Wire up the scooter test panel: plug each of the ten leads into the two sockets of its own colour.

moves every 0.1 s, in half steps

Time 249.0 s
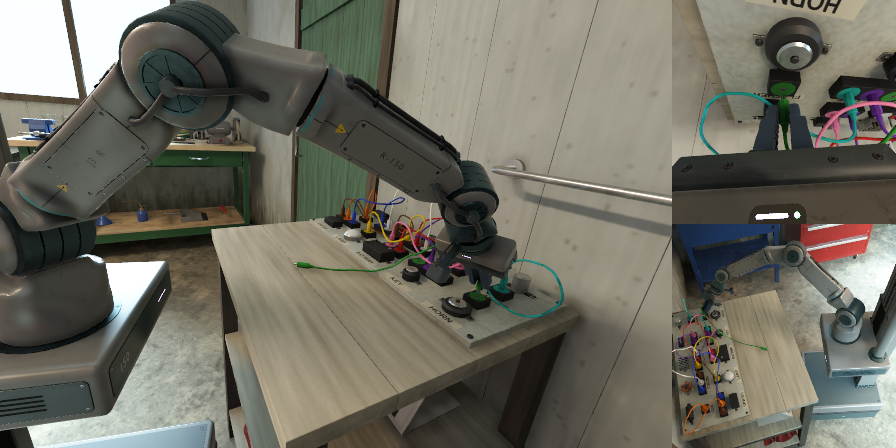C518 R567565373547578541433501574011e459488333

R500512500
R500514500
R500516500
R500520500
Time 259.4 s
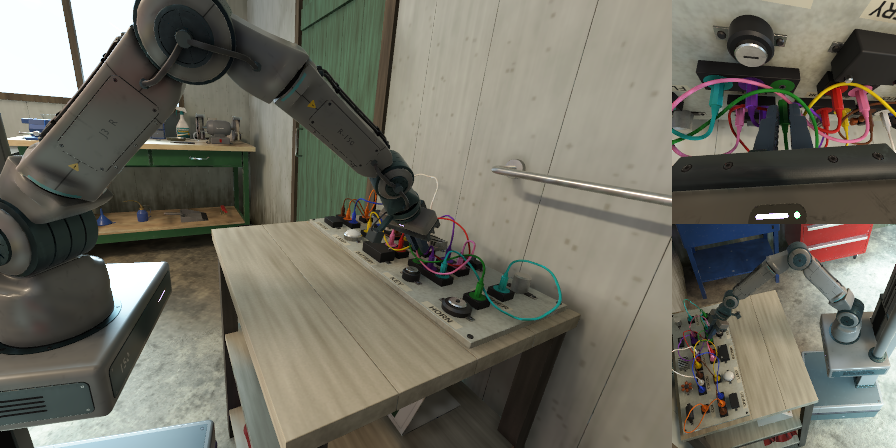C518 R549564409548576543433501574011e452476350

hold
hold
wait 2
R500498500
R500482500
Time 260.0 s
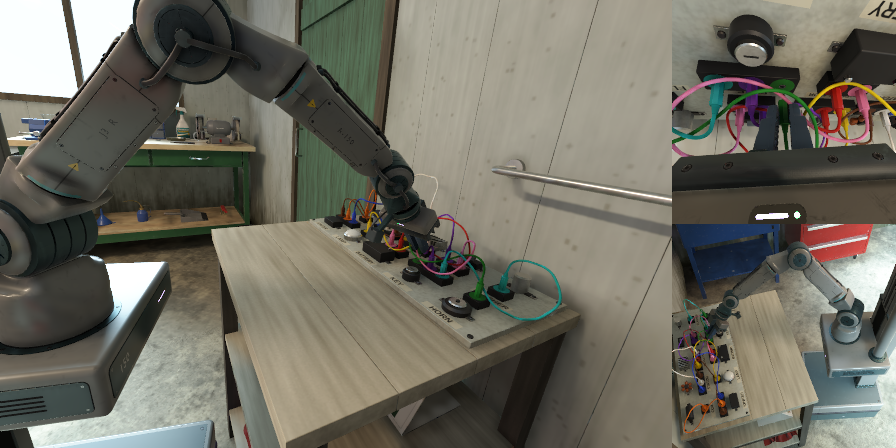C518 R549564409548576543433501574011e452476350

R500464500
R500452500
R500450500
R500452500
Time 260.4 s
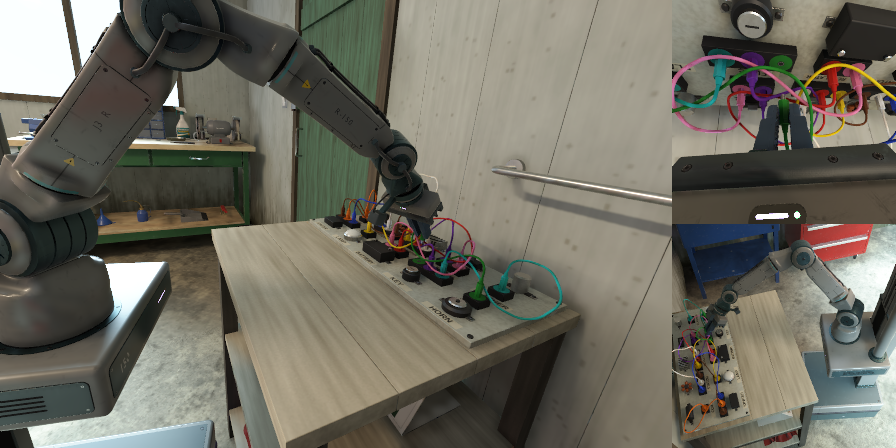C518 R549554409548576543433501574011e448473350

R500462500
R500478500
hold
hold
hold
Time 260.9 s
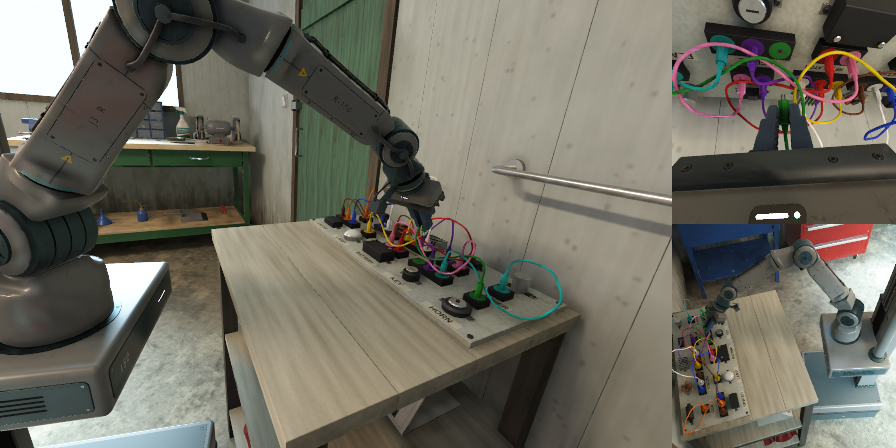C518 R549550409548576543433501574011e447471351

R500504500500508500500
R502508500500516500500
R502510502500526500500
R502510502500532500500
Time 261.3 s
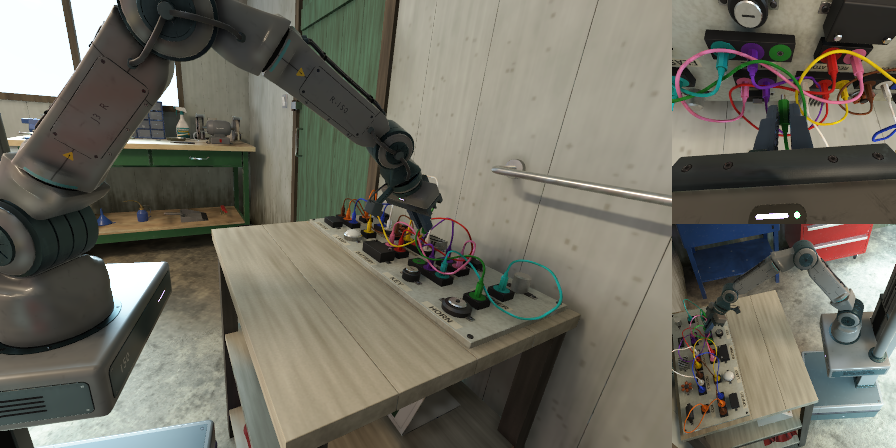C518 R550552409552576538441501581011e445470355

R500508502500536500500
R502508500500538500500
R502508500500538500500
R502508500500536498500
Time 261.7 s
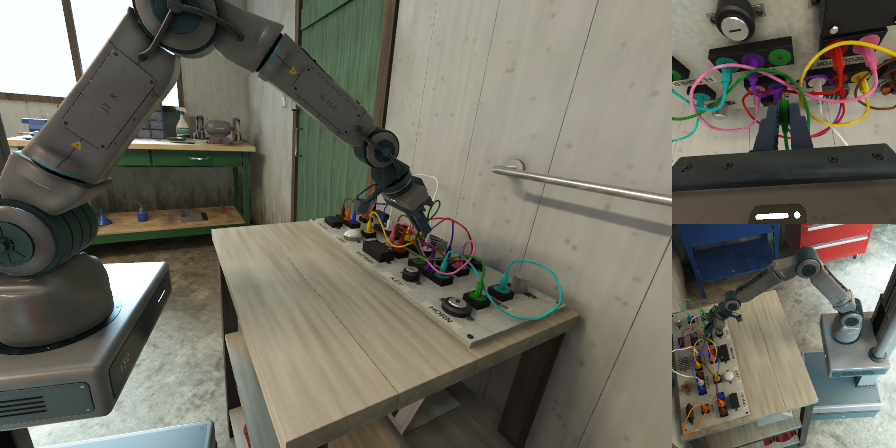C518 R550553410560576523463500593011e440467370

R502506500500530498500
R502506500500522500500
hold
R500502500500504500500
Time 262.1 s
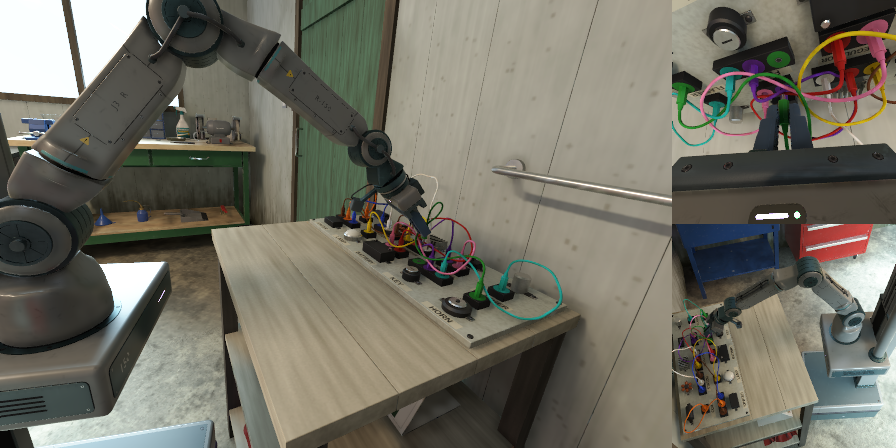C518 R550554410564576514479500598011e438468381

hold
hold
R502506502
R504510503498498500500
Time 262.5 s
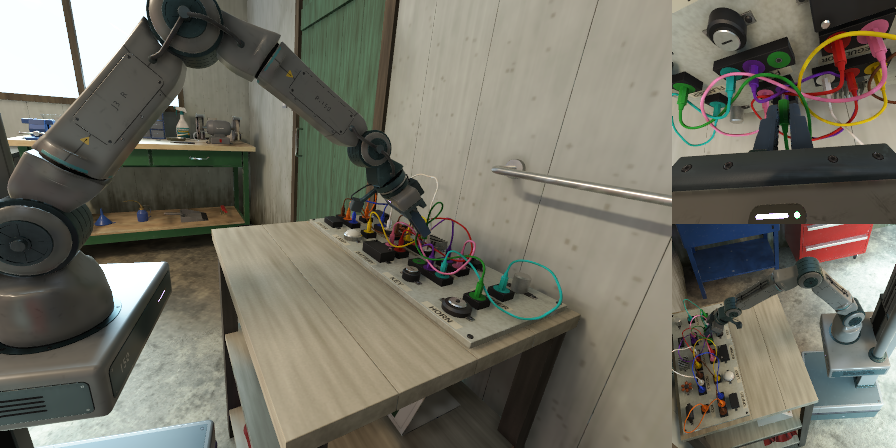C518 R550555410564576513479500598011e438468381

R504514503
R504512501
R504510499
R504508501
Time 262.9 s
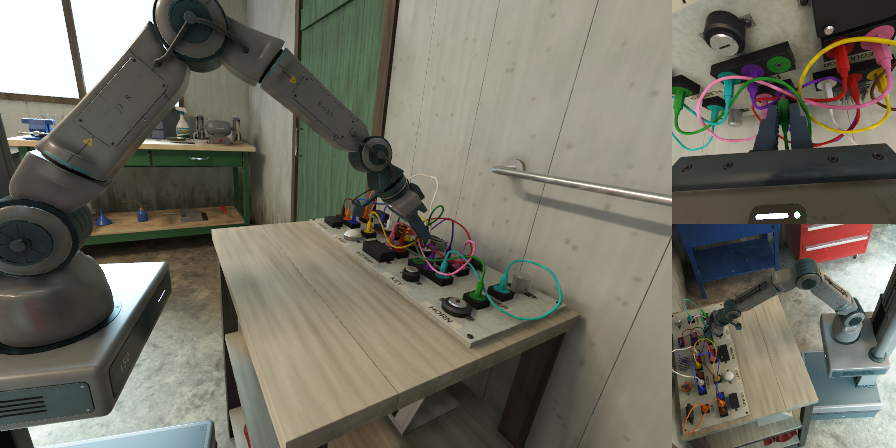C518 R551557410564576513478501598011e439469382

R502508500
R498510500
R492508499
R486504497
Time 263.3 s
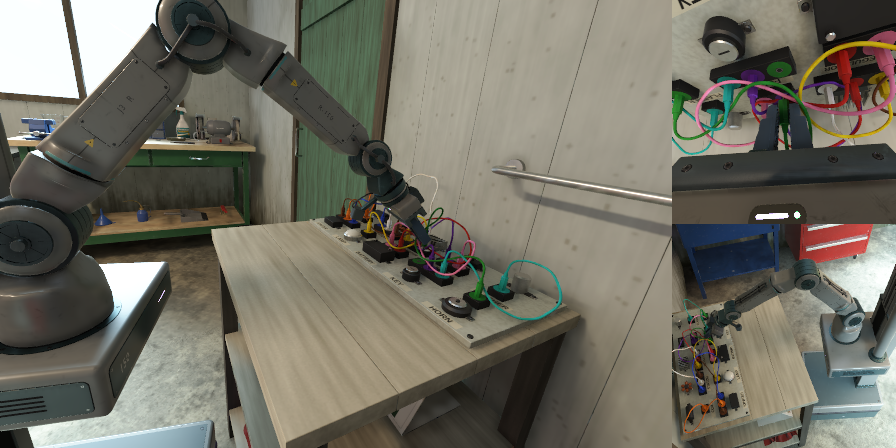C518 R551559410564576513478501598011e440470382

R482498497
R483500495
R489504496
R498510498
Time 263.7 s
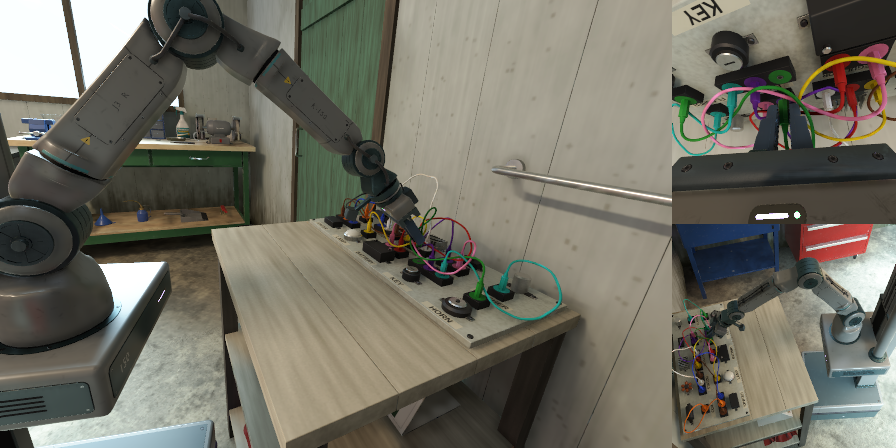C518 R548559410564576513478501598011e437468382

R507516497
R509520498
R508520499
R506518501
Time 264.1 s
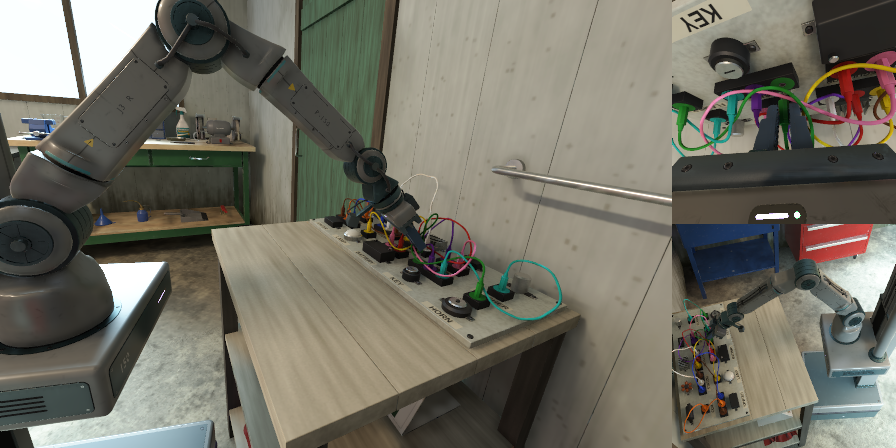C518 R549563409564576513478501598011e440470382

R502512500
hold
hold
hold
R500502500
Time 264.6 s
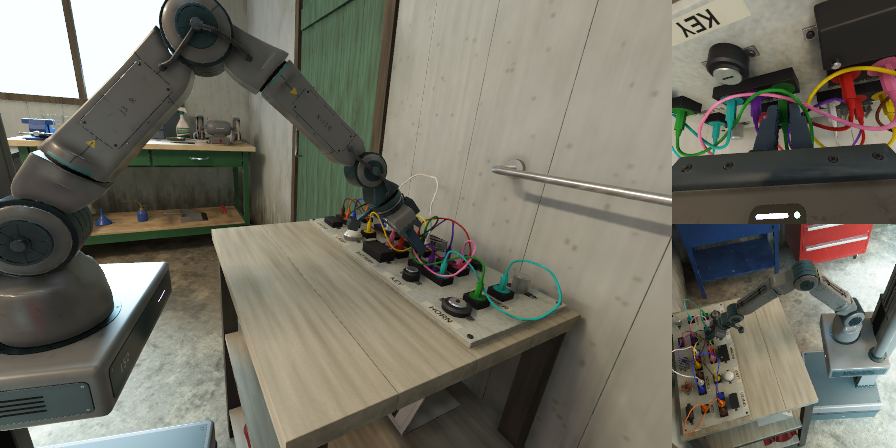C518 R549564409564576513478501598011e441471383

R500506500
R500510500
R500512500
R500514500
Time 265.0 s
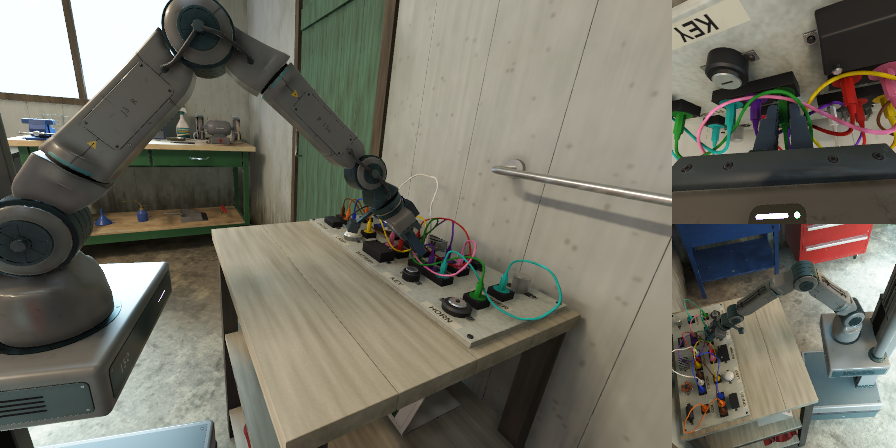C518 R549566409564576513478501598011e441471383

R500516500
R500522500
R500528500
R500534500
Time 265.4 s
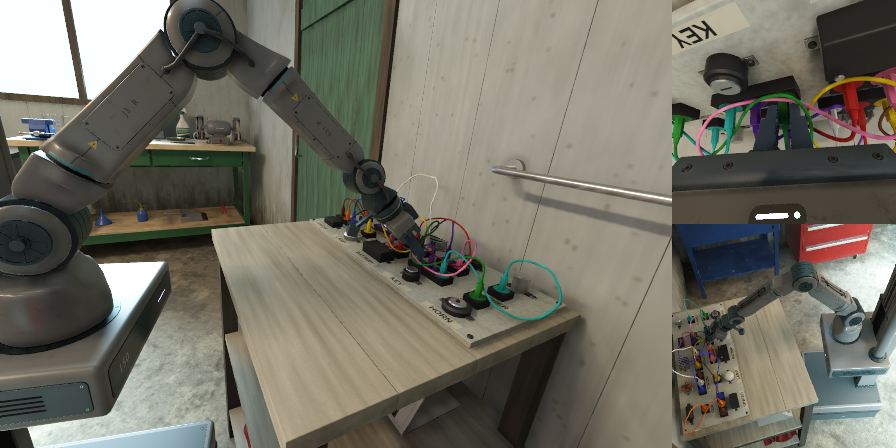C518 R549567409565575514478501598011e442472384

R500538500
R500532500499502504500
R500530500
R500522500
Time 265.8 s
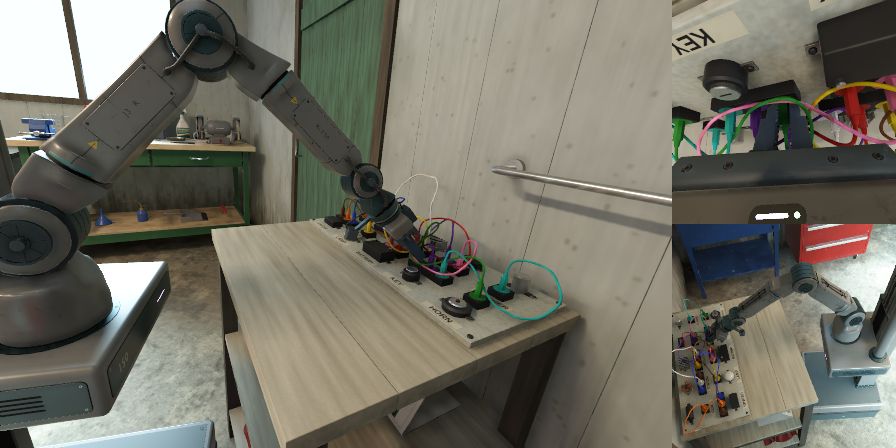C518 R549569409567573514479501598011e442473385

R500510500
R500502500
R500496500
R500494500
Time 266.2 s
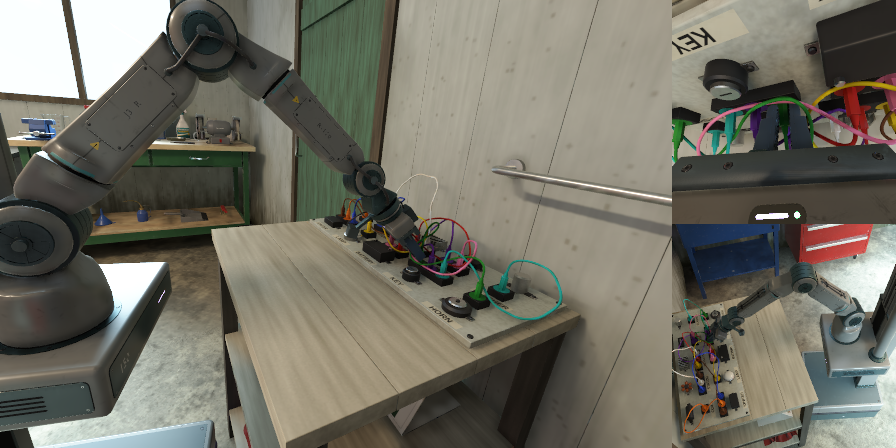C518 R549569409564575513479501598011e442472384

hold
hold
R500494500500498498510
R500494500500498498507
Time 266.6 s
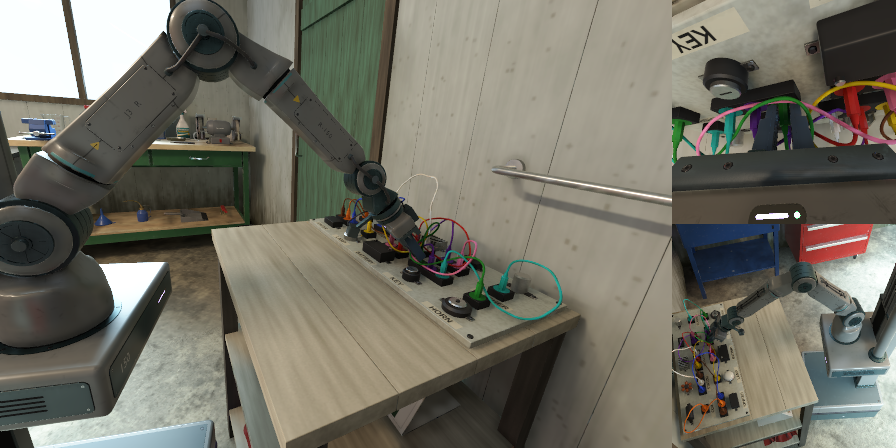C518 R550568409564575513478501598021e442472384

hold
hold
R492496499
R483482495
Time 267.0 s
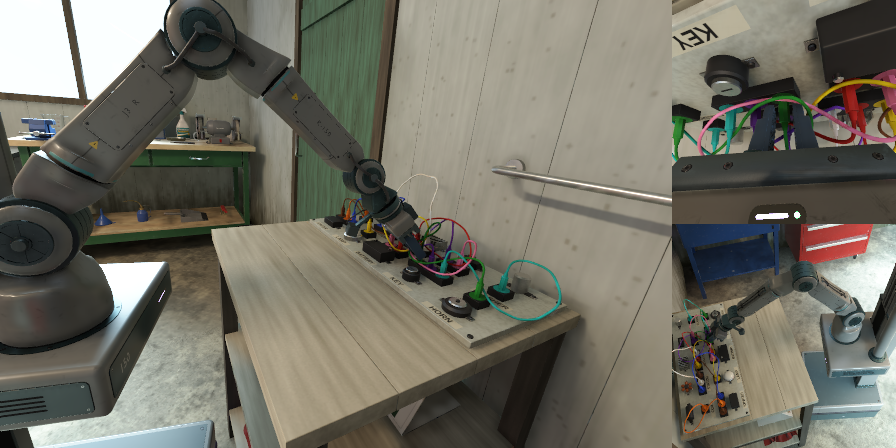C518 R549568409564575513478501598018e442472383

R467460492
R451440489
R437424488
R429416487500496500500
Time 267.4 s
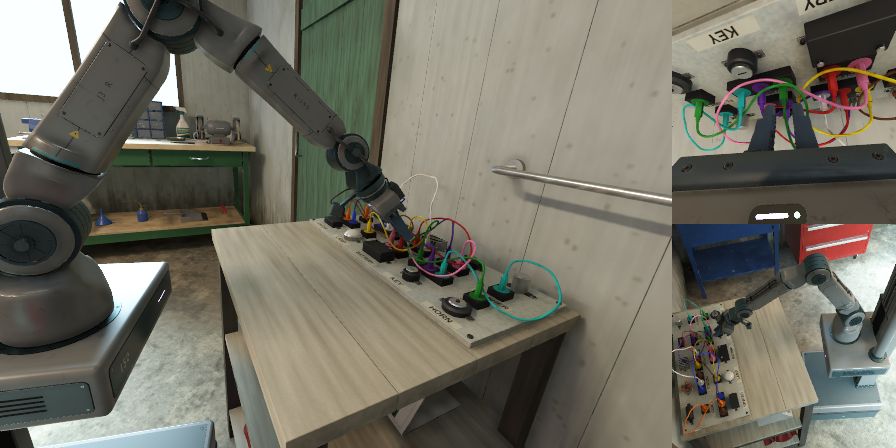C518 R538554407565575514478501598018e430463380

R425414488500490500500
R421416489500484500500
R418418491500482500500
R416420492500482500500
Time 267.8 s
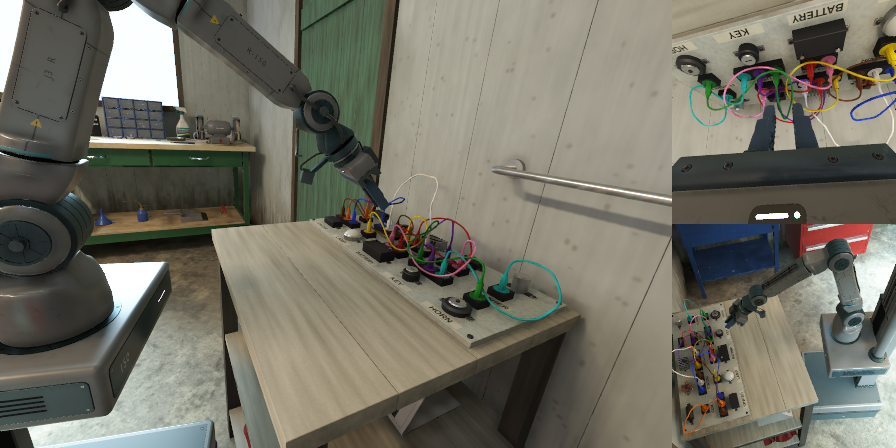C518 R521537405563575521468501595018e412453369

R420424493500482500500
R426430494502480500500
R440442495502482500500
R458460496500486500500
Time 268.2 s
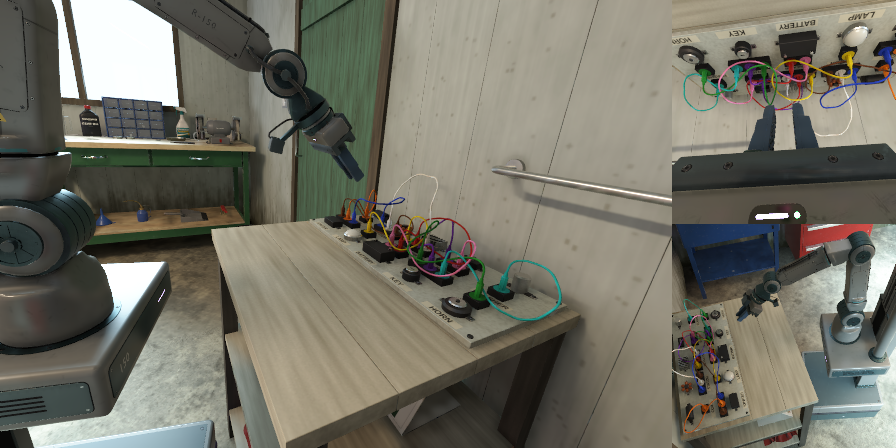C518 R508524404561574528457500590018e395449361

R478478500500492500500
R492492501
hold
hold
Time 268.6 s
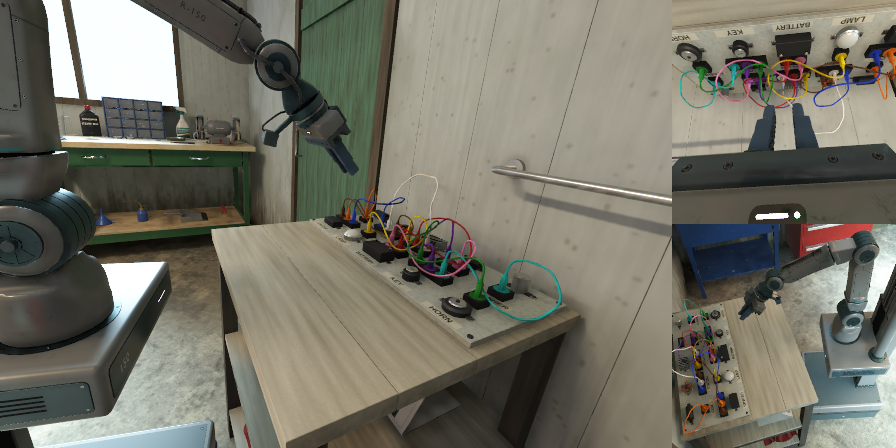C518 R505521404560574530454500589018e391449359

hold
hold
hold
hold
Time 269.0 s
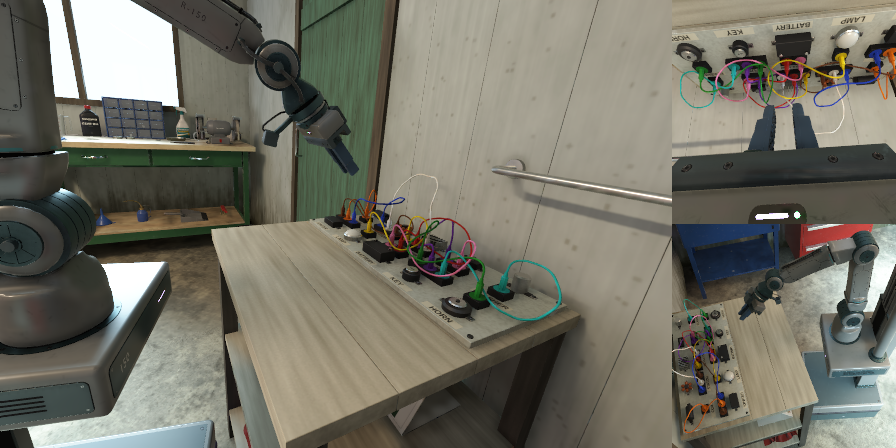C518 R505521404560574530454500589018e391449359

hold
hold
hold
hold
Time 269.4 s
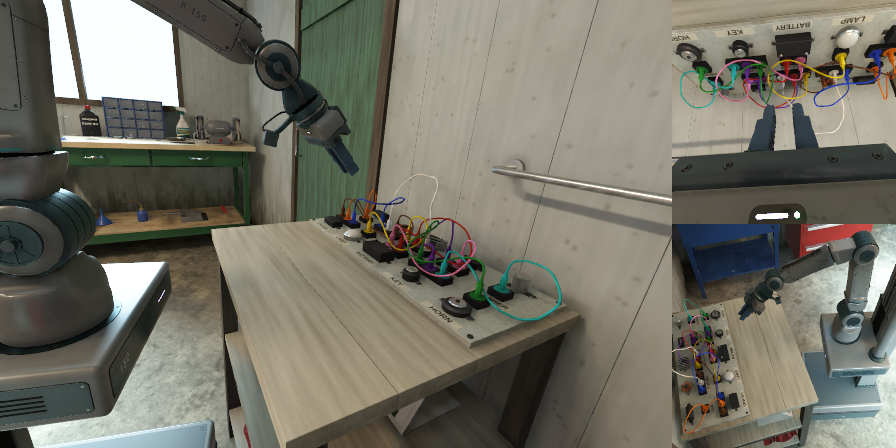C518 R505521404560574530454500589018e391449359

done
